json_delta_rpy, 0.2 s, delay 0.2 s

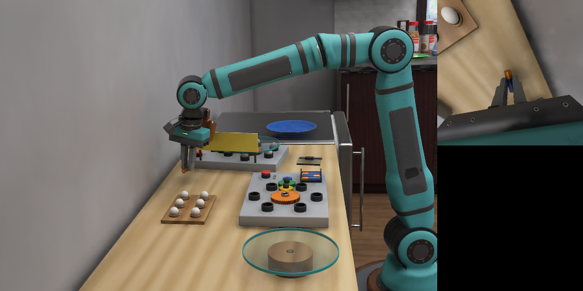R 702 192 916, 15 -2 -99, 98 -16 15, 12. Camera 142 1534 1392, 31 -91 -28, -95 -31 -6

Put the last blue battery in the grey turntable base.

{"arm": {"position": {"x": -55.7, "y": -7.2, "z": 5.2}, "rotation": {"roll": -0.2, "pitch": 1.0, "yaw": 16.8}, "grip": 0.00}}
